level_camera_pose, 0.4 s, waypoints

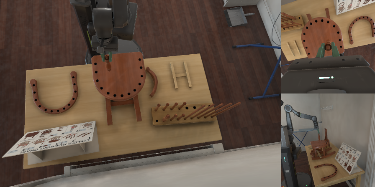R -98 866 454, 1 97 -24, -100 1 1, 21. Base. Camera 1303, 7 95 31, 100 -7 0
R476717363501597476400501501021 B500500500

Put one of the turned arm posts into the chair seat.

R457721377497597477401500515000
